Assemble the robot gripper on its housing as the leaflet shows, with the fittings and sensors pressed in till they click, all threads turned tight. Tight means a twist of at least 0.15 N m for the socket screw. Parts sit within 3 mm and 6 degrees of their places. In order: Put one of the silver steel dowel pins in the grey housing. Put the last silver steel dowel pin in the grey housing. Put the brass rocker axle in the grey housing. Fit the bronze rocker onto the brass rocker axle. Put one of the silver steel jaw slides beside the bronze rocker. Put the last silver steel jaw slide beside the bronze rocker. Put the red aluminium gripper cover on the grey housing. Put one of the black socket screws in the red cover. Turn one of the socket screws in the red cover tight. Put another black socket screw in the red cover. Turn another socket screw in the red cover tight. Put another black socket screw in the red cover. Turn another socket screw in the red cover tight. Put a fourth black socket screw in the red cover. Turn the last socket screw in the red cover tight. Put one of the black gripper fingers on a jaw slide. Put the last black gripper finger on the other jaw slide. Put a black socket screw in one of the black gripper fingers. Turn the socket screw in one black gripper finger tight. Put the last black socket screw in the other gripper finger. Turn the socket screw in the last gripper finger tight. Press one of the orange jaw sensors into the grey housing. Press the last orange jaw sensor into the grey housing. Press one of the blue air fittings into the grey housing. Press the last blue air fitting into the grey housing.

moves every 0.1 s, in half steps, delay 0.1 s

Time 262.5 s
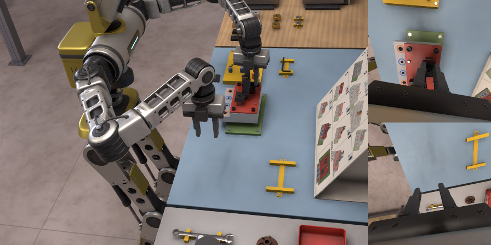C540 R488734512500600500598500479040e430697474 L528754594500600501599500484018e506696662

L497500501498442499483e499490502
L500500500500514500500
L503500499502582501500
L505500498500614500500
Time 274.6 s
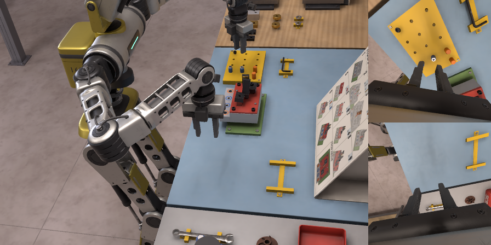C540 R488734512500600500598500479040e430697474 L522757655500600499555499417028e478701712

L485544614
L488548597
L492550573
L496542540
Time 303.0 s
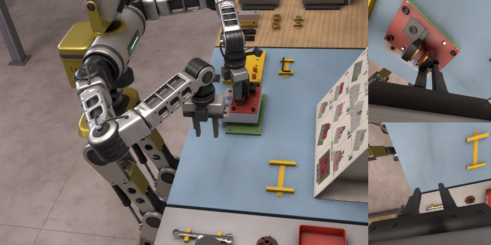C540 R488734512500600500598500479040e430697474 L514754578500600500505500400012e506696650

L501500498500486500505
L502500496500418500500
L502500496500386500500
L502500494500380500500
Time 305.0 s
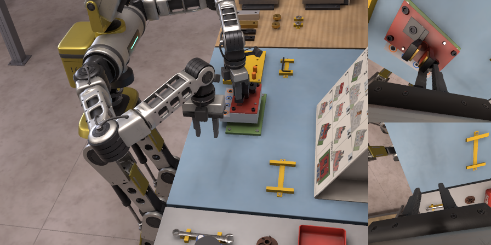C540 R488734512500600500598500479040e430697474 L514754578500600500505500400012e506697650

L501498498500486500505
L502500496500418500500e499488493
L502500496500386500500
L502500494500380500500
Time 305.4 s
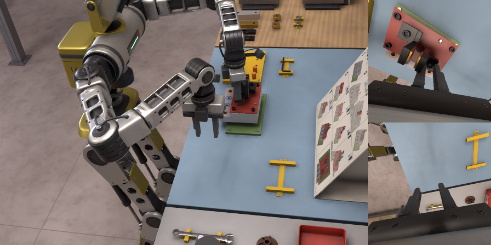C540 R488734512500600500598500479040e430698474 L514754578501600500528500404017e506695649

L502500494500380500500
L504500495500380500500
L505500498498380499500
L504500500499384497500
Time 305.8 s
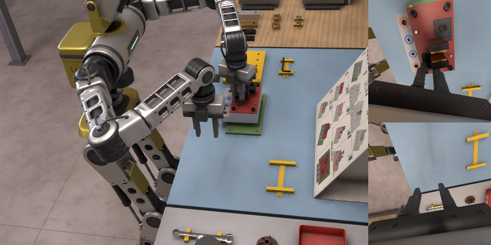C540 R488734512500600500598500479040e430698474 L515754577500600500592500462017e506695648

L504500502501406498500
L503500499500434500500
L503500499500464500500
hold
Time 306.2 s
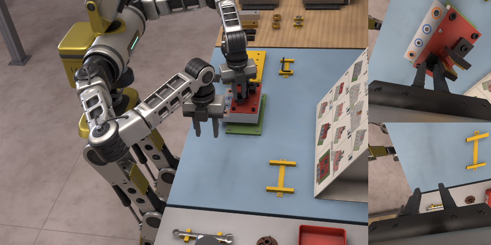C540 R488734512500600500598500479040e430698474 L516754577500600500597500522017e506694648

hold
L497500501500550500483
L496500500500600500500
L496500500499618502500
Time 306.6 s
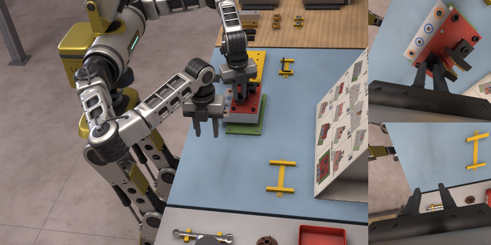C540 R488734512500600500598500479040e430698474 L516754577500600500600500500012e506695648

L495500502499620502500
L494500504500620500500
L496500505500620500500e500498504
L498500506502620501500
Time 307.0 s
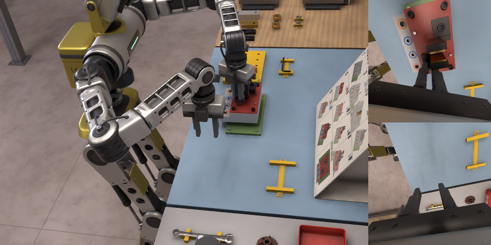C540 R488734512500600500598500479040e430698474 L514754577500600500563499422012e506696649

L498500504502616501500
L498500504502594501500
L499500502500558500510
L500500500500486500506
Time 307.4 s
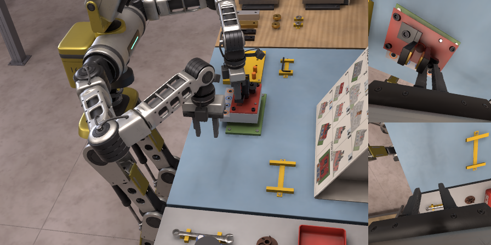C540 R488734512500600500598500479040e430698474 L514754578500600500493500400013e506696650

L502500496500418500500
L502500494500386500500
L502500494500380500500
L504500495500380500500
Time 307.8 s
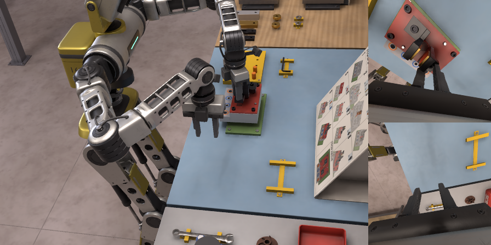C540 R488734512500600500598500479040e430698474 L514754578500600500549500413018e506696649

L503500497498380499500
L503500497499380497500e499490497
L505500498500384500500
L504500500500406500500
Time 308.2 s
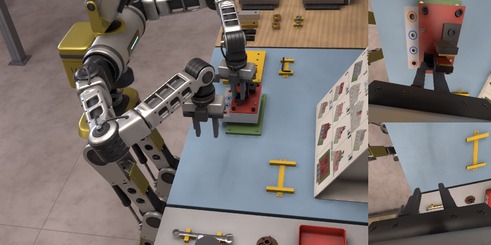C540 R488734512500600500598500479040e430697474 L515754577500600500599500483018e506695648

L504500502500442500482
L500500500500514500500
L496500500500582500500
L494500499500614500500
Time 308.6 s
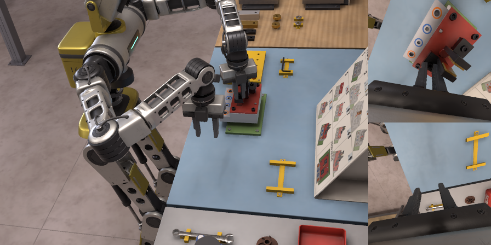C540 R488734512500600500598500479040e430697474 L516754577500600500600500500012e506695648

L495500502500620500500
L495500502499620502500
L497500503499620502500e500498504
L498500506500620500500
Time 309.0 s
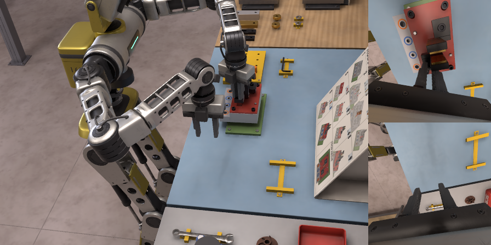C540 R488734512500600500598500479040e430697474 L514754577500600500563500423012e506696649

L498500506500616500500
L498498504502594501500
L499498502502558501510
L501498498500486500506
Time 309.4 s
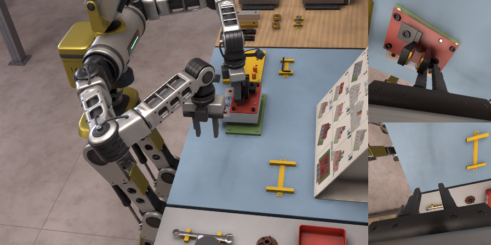C540 R489734512500600500598500479040e430697474 L514754578500600500493500400012e506696650

L502498496500418500500
L502500496500386500500
L502502494500380500500
L502500494498380499500
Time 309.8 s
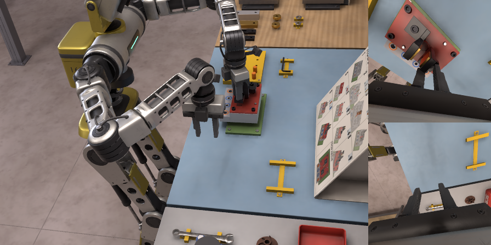C540 R488734512500600500598500479040e430697474 L514754578500600500549500413018e506696649

L503500497499380497500
L505500498501380498500
L505500498500384500500e498486495
L504500500500406500500
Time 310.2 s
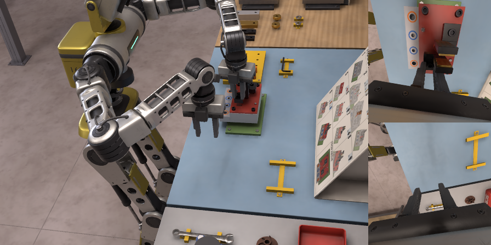C540 R488734512500600500598500479040e430697474 L515754577500600500599500483018e506694648

L504500502500442500482
L500500500500514500500
L496500500500582500500
L495500502500614500500
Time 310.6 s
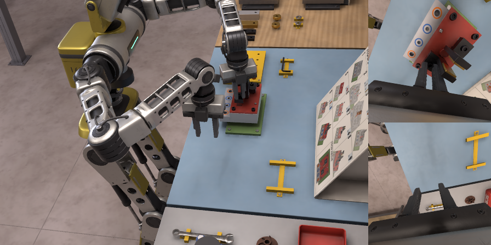C540 R488734512500600500598500479040e430697474 L516754577500600500600500500012e506694648

L495500502499620502500
L497500503502620501500
L496500505502622501500
L496500505499622502500
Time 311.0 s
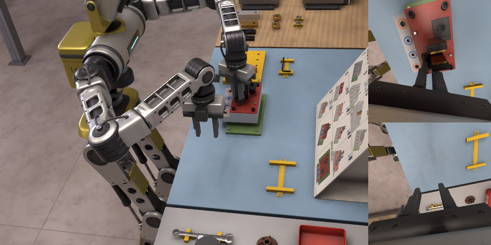C540 R488734512500600500598500479040e430697474 L515754577500600500563500423013e506696649

L498500504499616502500
L500500504500594500500
L499500502500560500510
L501500498500488500505
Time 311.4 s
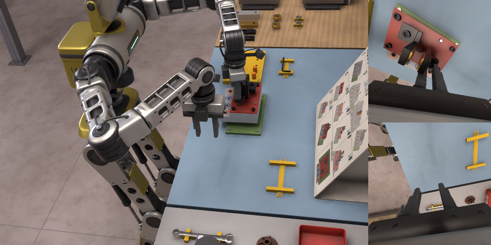C540 R488734512500600500598500479040e430697474 L514754578500600500494500400013e506697650

L500500496500420500500
L502500496500386500500
L502500494500380500500e499490493
L504500495501380498500
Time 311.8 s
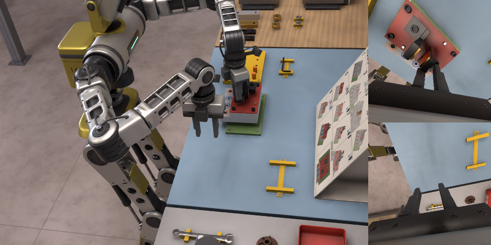C540 R488734512500600500598500479040e430697474 L514754578500600500549500413017e506696649

L504500495501380498500
L503500497498380499500
L504500500498384499500
L504500500500406500500
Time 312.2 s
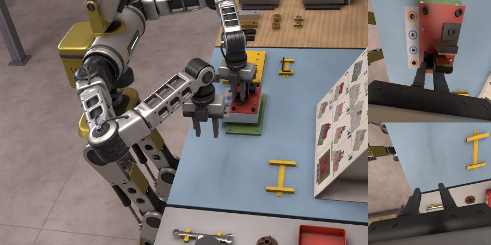C540 R488734512500600500598500479040e430698474 L515754577500600500599500483017e506695648

L504500500500442500483
L500500500500514500500
L496500500500582500500
L495500502500614500500
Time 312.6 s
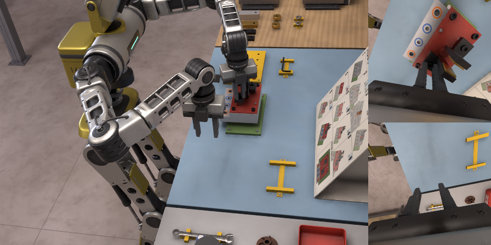C540 R488734512500600500598500479040e430698474 L516754577500600500600500500012e506695648

L495500502500620500500e500500504
L497500503502622501500
L497500503502622501500
L496500505501622503500
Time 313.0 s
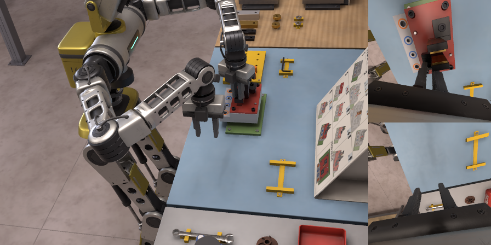C540 R488734512500600500598500479040e430697474 L515754577501600500563500423013e506696649

L498500506499616502500
L500500504500594500500
L501500503500568500500
L500500500500538500500
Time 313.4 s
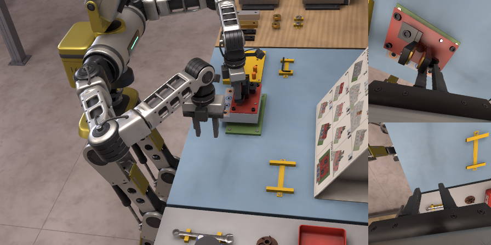C540 R488734512500600500598500479040e430697474 L514754578500600500493500400013e506697650

L500500500500514500510
L501500498500502500505
hold
hold
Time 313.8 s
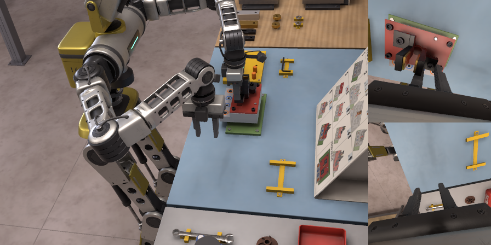C540 R488734512500600500598500479040e430697474 L514754578500600500482500402018e506697650

hold
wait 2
L498500499500458500500
L499498497500416500500
L500494496500398500500
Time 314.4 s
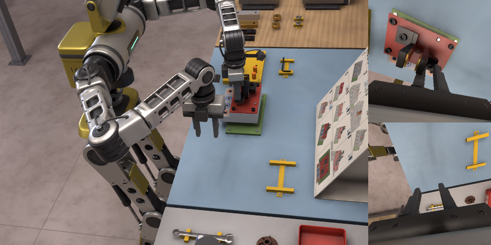C540 R488734512500600500598500479040e430697474 L514754578500600500512500401017e506697650

L502488494500404500500e498484495
L502472496500440500500
L500450500500478500500
L501418503
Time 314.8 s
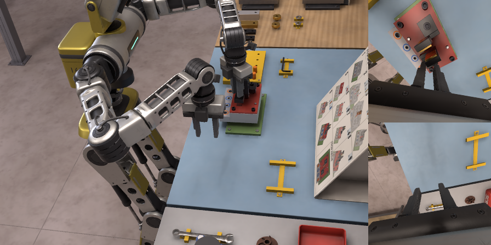C540 R488734512500600500598500479040e430698474 L514748577500600500556500417017e506692649

L505402513500506500513
L518434554500524500500
L533482599500542500500
L541522620500548500500
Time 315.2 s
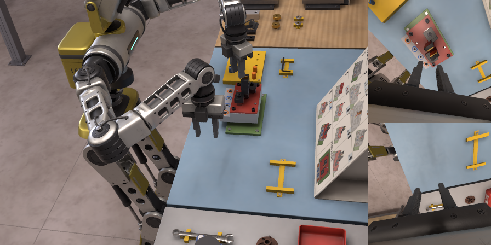C540 R488734512500600500598500479040e430698474 L518734589501600500541500409030e505687659

L540544618501548503500
L536560607502546501500
L534570602502544501500
L532578601500542500500e472532579
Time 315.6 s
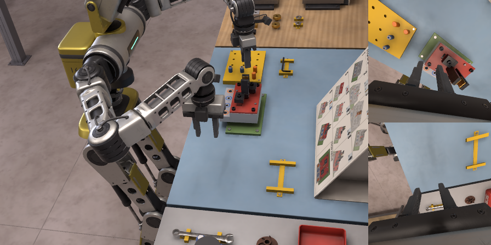C540 R488734512500600500598500479040e430698474 L527746612500600500508500400030e501696680

L531580599500540500500e469530572
Re498496499 L528578582500536500500
L523572562502528501500
L513554536
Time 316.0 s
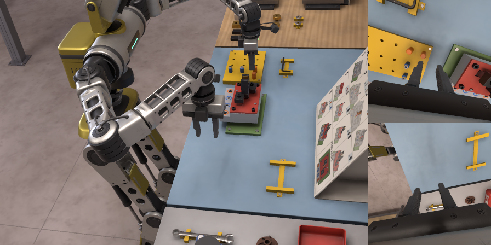C540 R489734512500600500598500479040e430697474 L533763630500600500482500402030e496701692

L503536512500504500500
L502516501
hold
hold
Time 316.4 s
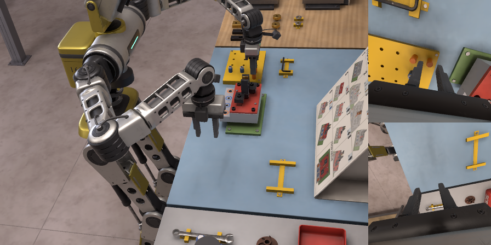C540 R488734512500600500598500479040e430697474 L533768632500600500480500402030e495704693

hold
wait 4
L500514500
L500528500
L498536499
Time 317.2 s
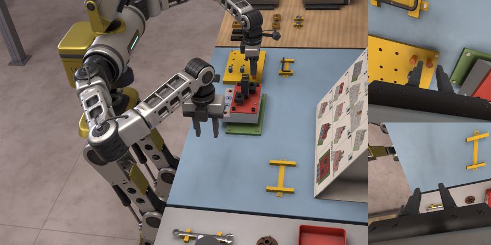C540 R488734512500600500598500479040e430697474 L533770632500600500480500402030e495705692

L500532500
L500520500
hold
hold
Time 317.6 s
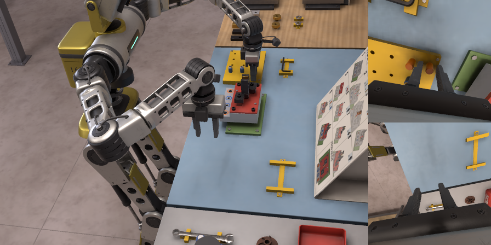C540 R488734512500600500598500479040e430697474 L533775632500600500480500402030e495707692

L500500500500500500470
hold
hold
hold
